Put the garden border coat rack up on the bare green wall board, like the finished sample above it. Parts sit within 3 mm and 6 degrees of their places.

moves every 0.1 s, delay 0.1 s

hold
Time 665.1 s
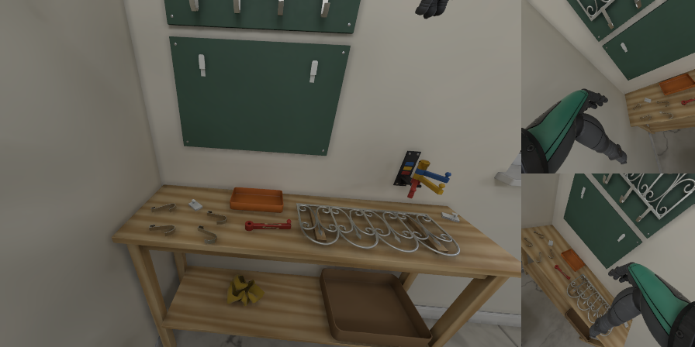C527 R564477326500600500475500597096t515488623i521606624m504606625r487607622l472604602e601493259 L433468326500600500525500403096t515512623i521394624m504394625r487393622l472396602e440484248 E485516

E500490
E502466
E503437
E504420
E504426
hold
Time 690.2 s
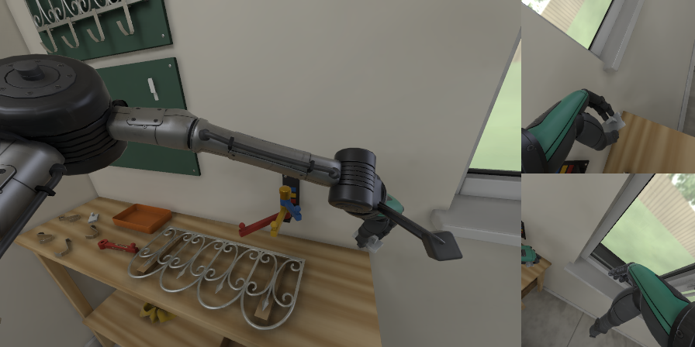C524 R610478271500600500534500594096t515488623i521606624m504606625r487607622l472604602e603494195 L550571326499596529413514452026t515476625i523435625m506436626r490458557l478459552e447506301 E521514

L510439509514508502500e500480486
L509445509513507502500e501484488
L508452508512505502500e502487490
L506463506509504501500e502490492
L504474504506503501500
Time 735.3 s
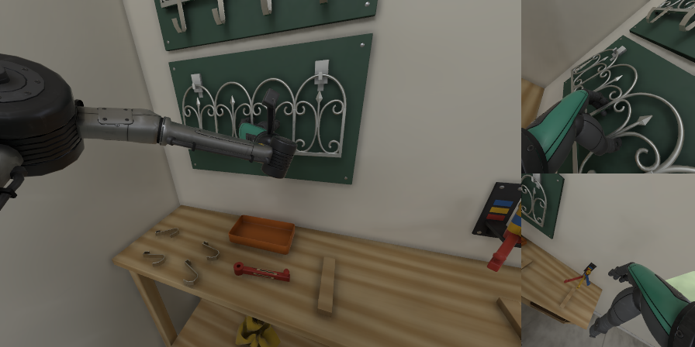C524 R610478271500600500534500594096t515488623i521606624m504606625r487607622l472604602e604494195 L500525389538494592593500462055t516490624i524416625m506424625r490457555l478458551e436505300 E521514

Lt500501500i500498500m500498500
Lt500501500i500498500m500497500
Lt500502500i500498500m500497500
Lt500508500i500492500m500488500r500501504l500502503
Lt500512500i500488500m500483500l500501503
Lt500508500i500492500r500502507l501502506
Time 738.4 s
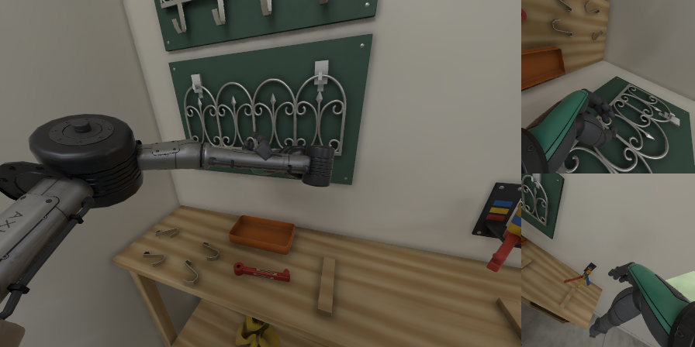C524 R610478271500600500534500594096t515488623i521606624m504606625r487607622l472604602e604494195 L491535374468458585553418479013t515467623i524440625m506440624r490460566l479461560e446521307 E521514

L495513500508488477500t501492498i499505499m500505499r500500497l500500498
L495514500508488477500t500501500i500498500m500499500r500500501l500500501
L494515500509487477500m500497501l500500501
L493515500509487477500t499506502e505509502
L492515501508487478500
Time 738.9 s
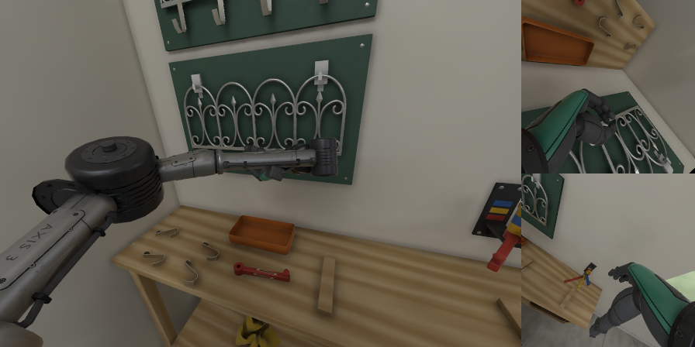C524 R610478271500600500534500594096t515488623i521606624m504606625r487607622l472604602e604494195 L487542374435467568521406474009t515465624i523441625m506441625r490460566l478461559e450528309 E521514

L492515501508487478500
L491515501508486478500
L490515501508486478500
L489516501508485478500
L489516501508485478500
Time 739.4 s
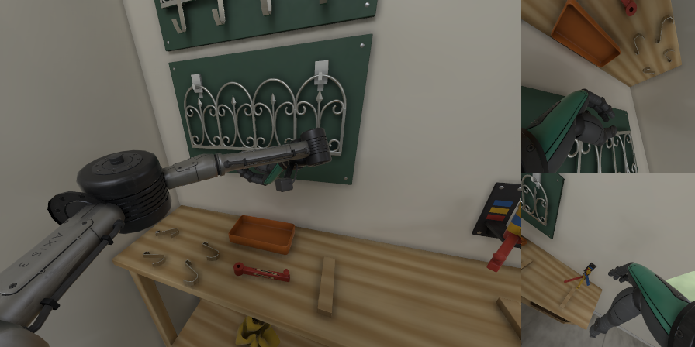C524 R610478271500600500534500594096t515488623i521606624m504606625r487607622l472604602e604494195 L482551373412489546492408461013t515467625i524439625m506439625r490459566l478461560e450533310 E521514

L488516500508485478500
L487516500508485478500
L486516500508485479500
L486515500507485479500
L485516500507485479500
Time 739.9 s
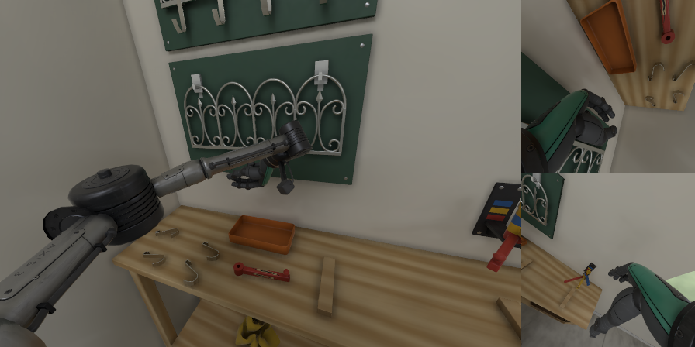C524 R610478271500600500534500594096t515488623i521606624m504606625r487607622l472604602e604494195 L475561373404521521471423444013t515467625i524439625m506439625r490459566l478461560e444539311 E521514

L484516499507484478500
L483516498508484478500e472509497
L482515498508484479500
L482516497507484479500
L482515497507485479500
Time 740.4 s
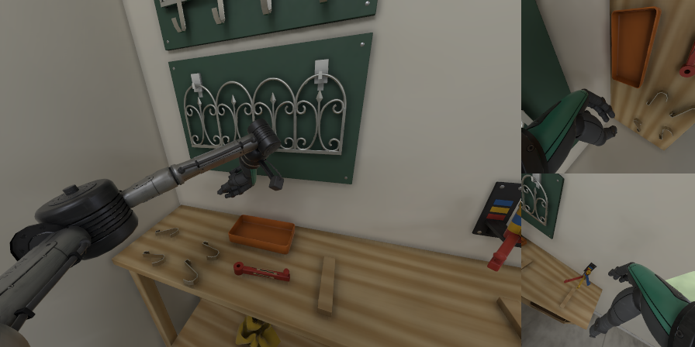C524 R610478271500600500534500594096t515488623i521606624m504606625r487607622l472604602e604494195 L467570371416554501463445425013t515467625i524439625m506439625r490459566l478461560e430544309 E521514

L481516496507485479500
L481516495507484478500
L481516494507484478500
L481516493508484479500
L481517491508484479500
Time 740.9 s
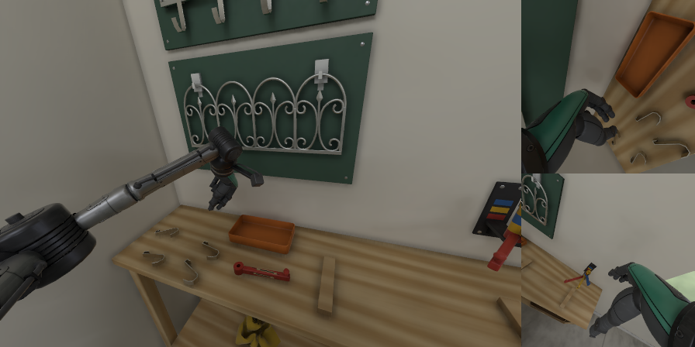C524 R610478271500600500534500594096t515488623i521606624m504606625r487607622l472604602e604494195 L459580369444582490469469410013t515467625i524439625m506439625r490459566l478461560e413551303 E521514

L481519490508485478500
L482521488508485478500
L484523487508485479500
L488523487507487481500
L492523487506489484500
